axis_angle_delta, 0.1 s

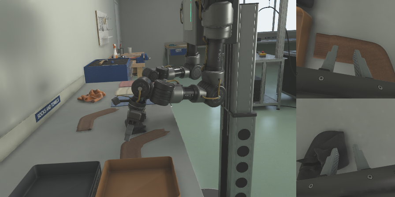R 392 -169 872, 33 3 -94, -51 -84 -20, 32. L 431 304 915, 34 1 -94, 3 -100 0, 35. Base. Camera 338 1214 1321, 0 -96 -27, -100 1 -5

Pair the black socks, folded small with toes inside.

right position: 0.1 0.1 -0.5; rotation: 0.17 -0.65 0.74 0.2
left position: 0.0 0.0 0.0
